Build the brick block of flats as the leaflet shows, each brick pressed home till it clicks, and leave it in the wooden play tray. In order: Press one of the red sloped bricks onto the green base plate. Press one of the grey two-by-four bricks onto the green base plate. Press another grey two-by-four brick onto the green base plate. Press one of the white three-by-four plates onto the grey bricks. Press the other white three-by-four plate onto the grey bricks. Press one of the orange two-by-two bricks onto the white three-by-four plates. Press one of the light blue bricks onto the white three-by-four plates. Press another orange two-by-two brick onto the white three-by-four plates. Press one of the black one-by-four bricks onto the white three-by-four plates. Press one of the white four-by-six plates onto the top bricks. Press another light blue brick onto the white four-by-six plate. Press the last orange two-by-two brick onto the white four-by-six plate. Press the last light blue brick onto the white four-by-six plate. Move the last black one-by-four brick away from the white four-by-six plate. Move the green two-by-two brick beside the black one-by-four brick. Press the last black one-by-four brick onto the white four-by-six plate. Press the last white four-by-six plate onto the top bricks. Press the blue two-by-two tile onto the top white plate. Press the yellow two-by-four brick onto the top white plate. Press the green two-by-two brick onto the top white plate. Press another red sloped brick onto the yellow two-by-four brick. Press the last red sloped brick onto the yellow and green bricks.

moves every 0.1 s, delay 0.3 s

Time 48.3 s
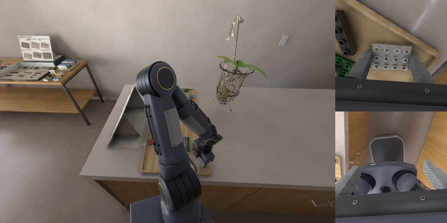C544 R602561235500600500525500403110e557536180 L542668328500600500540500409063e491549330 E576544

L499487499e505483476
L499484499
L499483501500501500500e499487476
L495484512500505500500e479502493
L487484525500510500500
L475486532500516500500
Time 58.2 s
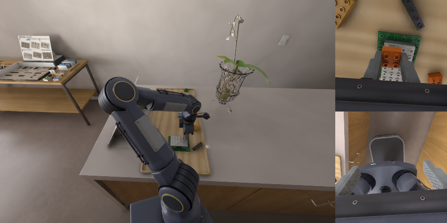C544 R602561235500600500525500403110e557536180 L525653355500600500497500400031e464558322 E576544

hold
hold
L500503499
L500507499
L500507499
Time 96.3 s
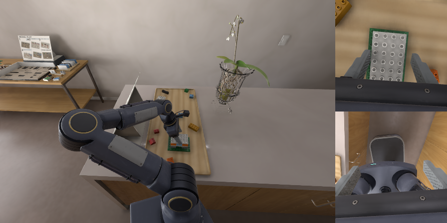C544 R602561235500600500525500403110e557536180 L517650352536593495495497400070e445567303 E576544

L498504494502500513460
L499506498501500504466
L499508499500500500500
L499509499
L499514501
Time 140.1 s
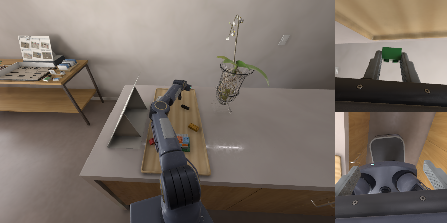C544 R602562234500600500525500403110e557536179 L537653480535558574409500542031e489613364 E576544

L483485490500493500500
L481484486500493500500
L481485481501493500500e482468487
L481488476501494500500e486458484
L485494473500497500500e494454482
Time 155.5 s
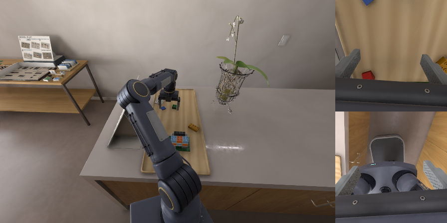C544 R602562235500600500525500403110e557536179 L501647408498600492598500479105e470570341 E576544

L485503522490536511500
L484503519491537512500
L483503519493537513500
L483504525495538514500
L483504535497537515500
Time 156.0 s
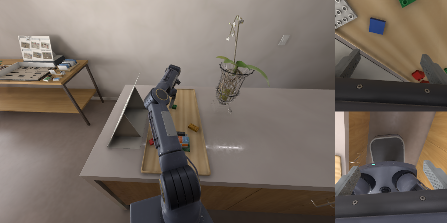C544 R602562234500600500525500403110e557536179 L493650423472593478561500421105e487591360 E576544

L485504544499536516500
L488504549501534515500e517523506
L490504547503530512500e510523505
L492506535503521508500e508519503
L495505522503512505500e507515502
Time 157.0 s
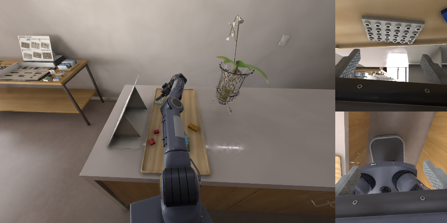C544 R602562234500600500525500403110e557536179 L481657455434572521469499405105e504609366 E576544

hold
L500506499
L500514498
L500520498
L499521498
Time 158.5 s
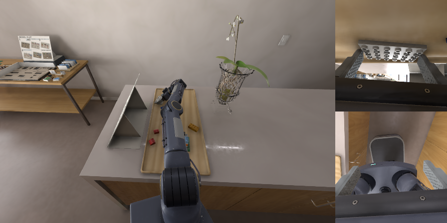C544 R602562234500600500525500403110e557536179 L482667456434572522469500405095e504614367 E576544

hold
L500497498
L499486498
L499475496501499500500
L502470484501493500500
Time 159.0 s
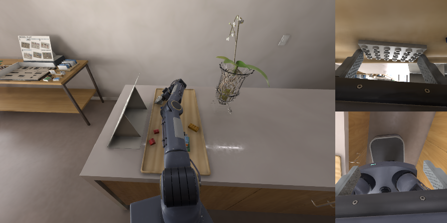C544 R602562234500600500525500403110e557536179 L482667456434572521469500405095e504614367 E576544

L506471469500486500500
L511475453499477500500
L514480442499471500500
L516484437500468500500
L516486436499467500500
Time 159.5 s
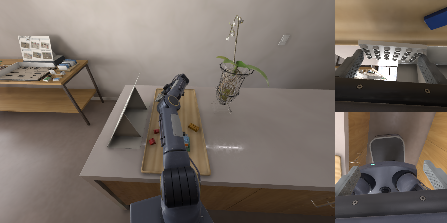C544 R602562234500600500525500403110e557536179 L484655449432572515479501402095e500605366 E576544

L517488439499468499500e494481494
L517490439499469499500e500466490
L518490437499468500500e502460486
L520490436499467500500e498464484
L520492437499467499500e490470483
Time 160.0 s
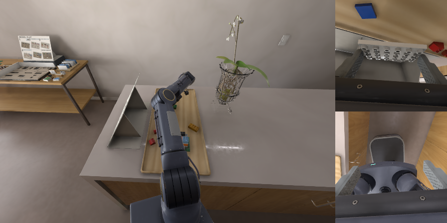C544 R602562234500600500525500403110e557536179 L493647417435572477534501406095e495593362 E576544

L520494439500468499500e484473481
L522494439500468499500e483472478
L522495439499468499500e481473476
L521497443499469499500e480476475
L519498449500472499500e485476474
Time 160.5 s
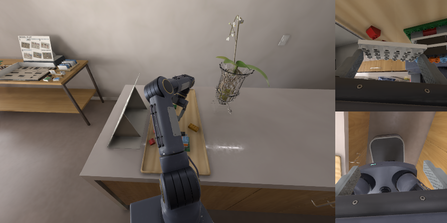C544 R602562234500600500525500403110e557536179 L505643381462572442584501446095e491574353 E576544

L515501461500479499500e493481479
L510504474500487499500
L506504486
L502501495500498500500
hold
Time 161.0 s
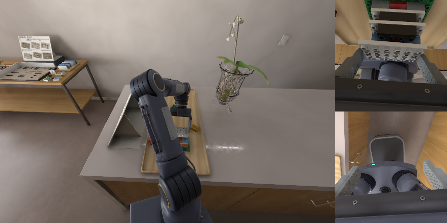C544 R602562235500600500525500403110e557536179 L515643355493572431600500491095e483560340 E576544

hold
hold
hold
L499503498
L499507498
L500507499
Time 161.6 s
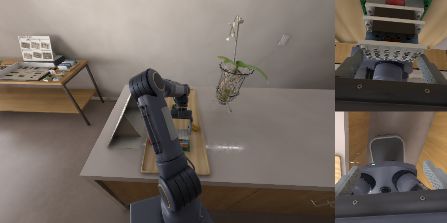C544 R602562235500600500525500403110e557536179 L516644353496572431600500494095e483559338 E576544

L500505499500500500500e495507505
L499506498e492508505
L499508498e492509505
L499512497499500500500e495512507
L499517496497500500500e496514509
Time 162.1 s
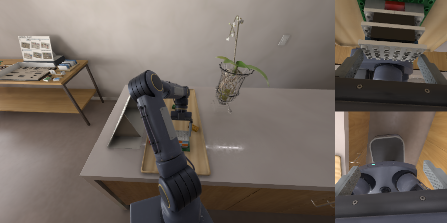C544 R602562235500600500525500403110e557536179 L516647353496572430600500494095e482561340 E576544

L499515496
hold
hold
L500506498
L500501499502499499510
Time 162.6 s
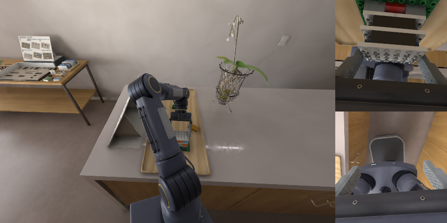C544 R602562235500600500525500403110e557536180 L516648353495568427600500494095e480566343 E576544

L500499499502499499507
hold
L500499499501500500500
L499497499
L499488499
L500480498502500499500
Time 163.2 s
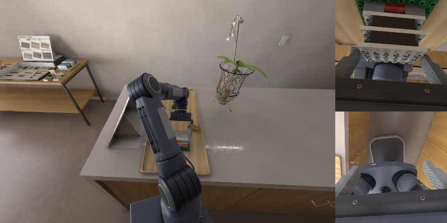C544 R602562235500600500525500403110e557536179 L516648353496569428600500494105e480565342 E576544

L500487496511500499500
L499499494521500499460
L499503493526500498460
L499502494527500498460
L499502495525500498460
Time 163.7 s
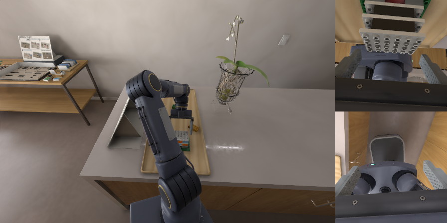C544 R602562235500600500525500403110e557536179 L516643352496574433600500494102e481558336 E576544

L500503495522500498460e580471445
L500503496524500499460e578484445
L499500497526500499470
L497501497518500499500
L498504499508500499500
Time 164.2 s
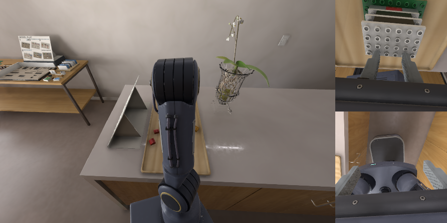C544 R602562235500600500525500403110e557536179 L516645350499595470600499494038e509536307 E576544

L499508500
L500510500
L500513500
L500517500
L500516500
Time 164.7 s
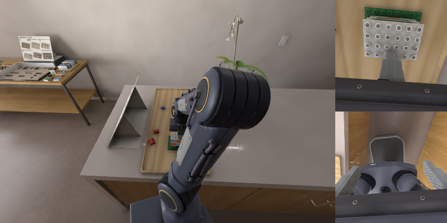C544 R602562235500600500525500403110e557536180 L516646349500600500600500494000e525535292 E576544

hold
L500517500
hold
R500500503 L500501502500500500510
L500501502500500500505
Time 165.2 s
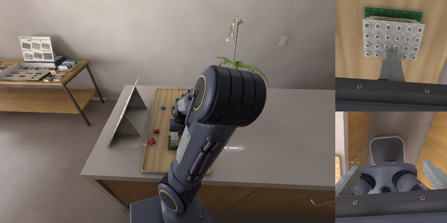C544 R602563235500600500525500403110e557536181 L516647350500600501600500494000e524535295 E576544

hold
hold
hold
hold
L498500499499500500500
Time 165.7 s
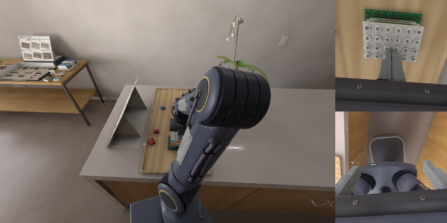C544 R602562235500600500525500403110e557536180 L516647349500600501600500494007e525535293 E576544

L497498499
L497492499499500500500
L498487502499499500540
L494489516500497500540
L489495533500495500540
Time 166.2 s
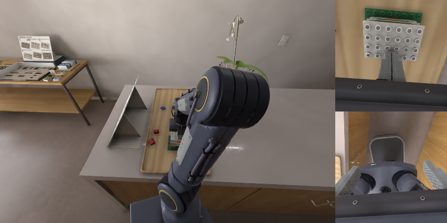C544 R602562235500600500525500403110e557536179 L515646349500600500600500494000e525535293 E576544

L485500546500492500540e461502542
L483503553500489500527e438507548
L482504554500488500500e421517547
L482504555501488500500e424528545
L483507556501487500500e441535546
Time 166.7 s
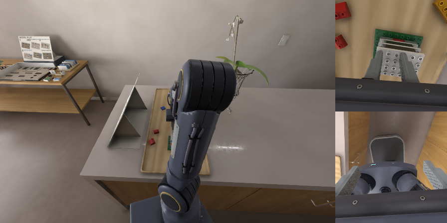C544 R602563235500600500525500403110e556536179 L510644365500600499600500504036e517535302 E576544

L483508554501487500500e462536543
L484508554501488501500e476537541
L484509553501489501500e483540540
L484510552501489500500e484546539
L484511551501488500500e490549538
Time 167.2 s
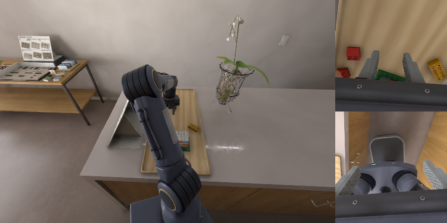C544 R602563235500600500525500403110e557536179 L501647396501600499596500528041e482550327 E576544

L485513548501489501500e498549536
L487516544501490501500e504549534
L491517531501493500500
L495515517501496500500
L498507507
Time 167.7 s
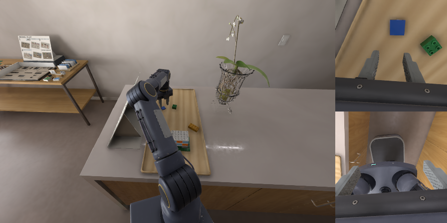C544 R602562234500600500525500403110e557536179 L492654424500600499588500548041e475576348 E576544

hold
hold
L500499499500500500500
hold
hold
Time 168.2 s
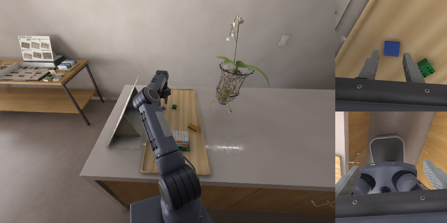C544 R602563234500600500525500403110e557536179 L490659431500600500585500553041e477588355 E576544

L500504499
L501509498
L501517498
L500520499e495515504
L500515499e495513502
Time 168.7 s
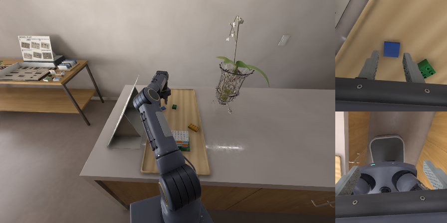C544 R602563234500600500525500403110e557536179 L490661431500600499585500553041e478588355 E576544

L499507499
L499501499
hold
L500499499500500500460
hold
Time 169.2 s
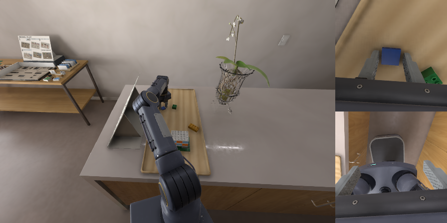C544 R602562234500600500525500403110e557536179 L491668431500600499585500553041e476593356 E576544

hold
L499499498
hold
hold
hold
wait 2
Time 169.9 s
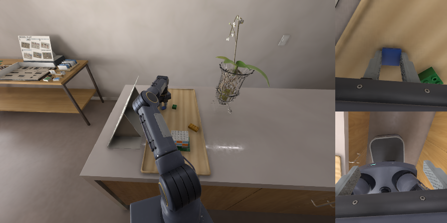C544 R602562234500600500525500403110e557536179 L491668431500600499585500553031e476593356 E576544

hold
L500497499
L500487499
L500475497500501500500
L504472487500503500500
L511474475500506500500
L517476463500509500500
L520479454500511500500
L522483450500512499500
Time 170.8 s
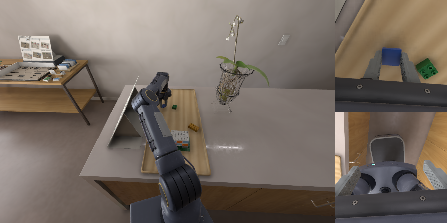C544 R602562234500600500525500403110e557536179 L491660429500600499586500551031e475587354 E576544

L522485450499512499500
L522486450499512499500
L522487451499512500500
L522488450499512500500
L522489451499511499500
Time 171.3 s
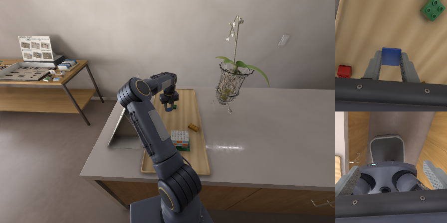C544 R602562234500600500525500403110e557536179 L503650405500600500595500533031e471566338 E576544

L523489450500512499500
L522491450500512499500
L521494452499512500500
L519496456499511500500e494494482
L514499467499507499500
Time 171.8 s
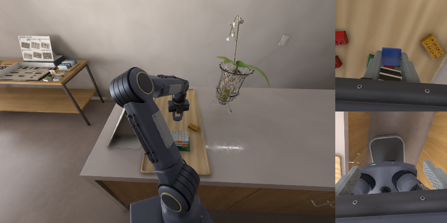C544 R602562235500600500525500403110e557536179 L515644379500600500599500511031e477549321 E576544

L509502479500504499500
L505502489
hold
hold
L500499500
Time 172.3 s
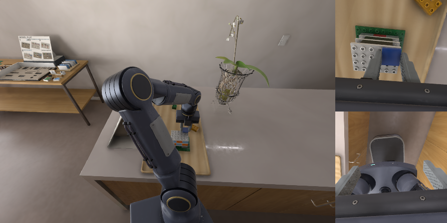C544 R602563235500600500525500403110e557536179 L524644359500600500600500494031e477545312 E576544

L500500499
L499504499499500500500
L498507499498500500500
L499507500
L499506499
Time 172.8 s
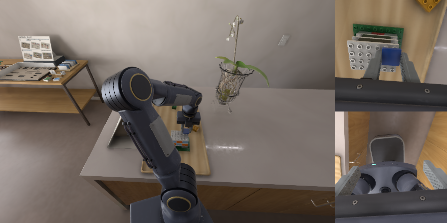C544 R602563235500600500525500403110e557536179 L525644358500600500600500494031e477545312 E576544

L499506499
L499506499
L499507499
hold
hold
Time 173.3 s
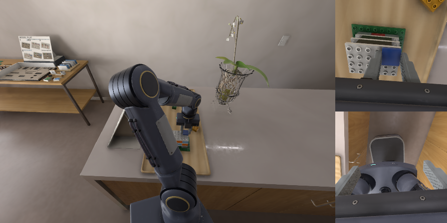C544 R602563235500600500525500403110e557536180 L524647359499600498600501494031e481544313 E576544

L499503499
L499499499499499498510
L499499499500499498507
L500499499500500499500
hold
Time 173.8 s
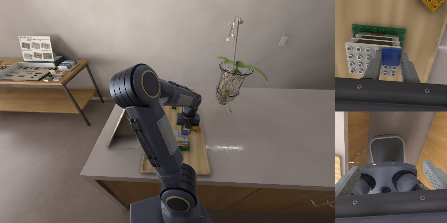C544 R602563235500600500525500403110e557536179 L524647359499600498600501494031e482543313 E576544

L499498499
L499493499
L500489499
L500493499501500500500
L500499499502500500500
